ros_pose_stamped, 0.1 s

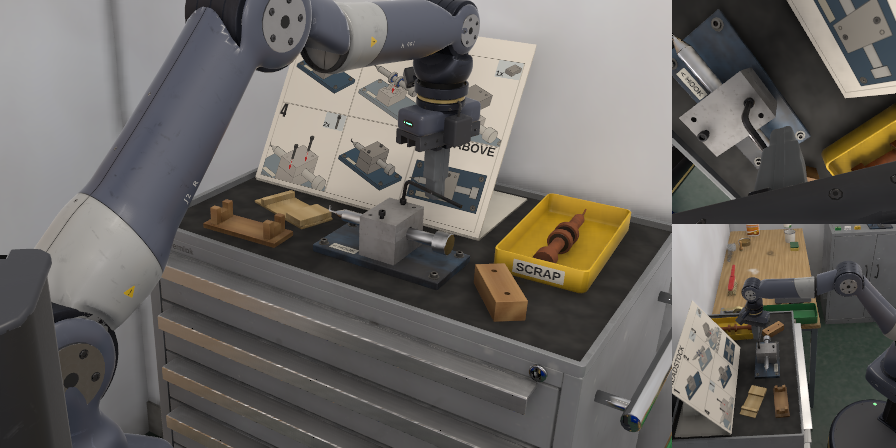R 452 -457 101, 2 -1 -100, 50 -86 2, 0. Base. Camera -567 -170 526, 90 -13 -42, -14 -99 2
pose: {position: {x: 0.4516, y: -0.4565, z: 0.1015}, orientation: {x: 0.966, y: 0.260, z: 0.010, w: 0.009}}
gripper: {position: 0.0000}
base: {forward: 0.0000, left: 0.0000, turn_left: 0.000}

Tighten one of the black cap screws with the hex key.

pose: {position: {x: 0.4448, y: -0.4494, z: 0.1014}, orientation: {x: 0.964, y: 0.264, z: 0.010, w: 0.009}}
